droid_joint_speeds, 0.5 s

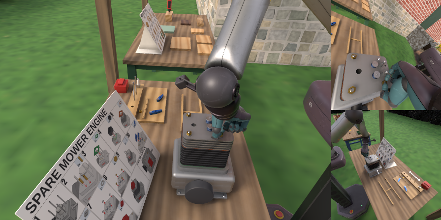R joints 28 56 55 113 123 -86 9, 374 0 219, 0 0 -100, -62 -79 0, 2, tips 18 33 107, 18 56 109, 7 43 74, -10 40 66, -22 39 60. Torso joints 785. Base. Camera 512 459 628, 3 -81 -59, -100 -6 3

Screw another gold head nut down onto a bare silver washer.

[0.32, 0.04, -0.09, -0.25, 0.78, 0.25, 0.87, 1.00, 0.002, 0.015, -0.007, 0.003, -0.015, -0.008, 0.000, 0.001, -0.010, -0.002, 0.001, -0.009, 0.003, 0.002, -0.010, 0.000, 0.000, 0.000, 0.000]
